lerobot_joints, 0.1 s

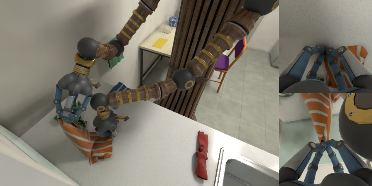R joints 33 41 -52 104 19 -84 -15, 868 -172 1213, 70 10 -70, 47 67 57, 2, tips 0 -7 178, 15 -1 180, 0 14 180, -14 -1 181. L joints -21 43 -18 52 12 -94 -63, 740 -121 928, 0 0 -100, 13 99 1, 14, tips 0 16 179, 19 0 179, 0 -18 179, -17 -1 178. Torso joints 547. Camera 936 250 1701, -53 -40 -75, -61 79 0
{"right_j1.pos": 33.1, "right_j2.pos": 40.9, "right_j3.pos": -51.6, "right_j4.pos": 104.1, "right_j5.pos": 19.4, "right_j6.pos": -83.7, "right_j7.pos": -14.6, "right_grip.pos": 1, "right_thumb_x.pos": 0.0, "right_thumb_y.pos": -7.3, "right_thumb_z.pos": 178.3, "right_index_x.pos": 14.6, "right_index_y.pos": -1.1, "right_index_z.pos": 180.4, "right_middle_x.pos": -0.1, "right_middle_y.pos": 14.0, "right_middle_z.pos": 180.1, "right_ring_x.pos": -14.1, "right_ring_y.pos": -1.5, "right_ring_z.pos": 181.2, "left_j1.pos": -21.0, "left_j2.pos": 43.2, "left_j3.pos": -17.5, "left_j4.pos": 52.3, "left_j5.pos": 11.5, "left_j6.pos": -93.8, "left_j7.pos": -62.6, "left_grip.pos": 7, "left_thumb_x.pos": 0.0, "left_thumb_y.pos": 15.7, "left_thumb_z.pos": 179.1, "left_index_x.pos": 18.6, "left_index_y.pos": -0.2, "left_index_z.pos": 179.1, "left_middle_x.pos": 0.1, "left_middle_y.pos": -18.2, "left_middle_z.pos": 179.0, "left_ring_x.pos": -17.1, "left_ring_y.pos": -0.5, "left_ring_z.pos": 178.4, "t1.pos": 546.9}

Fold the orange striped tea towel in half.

{"right_j1.pos": 32.9, "right_j2.pos": 41.1, "right_j3.pos": -51.5, "right_j4.pos": 103.6, "right_j5.pos": 19.6, "right_j6.pos": -83.4, "right_j7.pos": -14.7, "right_grip.pos": 0, "right_thumb_x.pos": 0.0, "right_thumb_y.pos": -4.3, "right_thumb_z.pos": 176.3, "right_index_x.pos": 4.7, "right_index_y.pos": -0.2, "right_index_z.pos": 175.2, "right_middle_x.pos": -0.1, "right_middle_y.pos": 4.8, "right_middle_z.pos": 175.1, "right_ring_x.pos": -1.9, "right_ring_y.pos": 0.3, "right_ring_z.pos": 175.1, "left_j1.pos": -21.1, "left_j2.pos": 43.8, "left_j3.pos": -17.5, "left_j4.pos": 50.8, "left_j5.pos": 11.7, "left_j6.pos": -93.2, "left_j7.pos": -62.8, "left_grip.pos": 0, "left_thumb_x.pos": 0.0, "left_thumb_y.pos": 10.7, "left_thumb_z.pos": 179.1, "left_index_x.pos": 13.6, "left_index_y.pos": -0.2, "left_index_z.pos": 179.1, "left_middle_x.pos": 0.0, "left_middle_y.pos": -13.2, "left_middle_z.pos": 179.0, "left_ring_x.pos": -13.1, "left_ring_y.pos": 0.4, "left_ring_z.pos": 179.4, "t1.pos": 546.7}
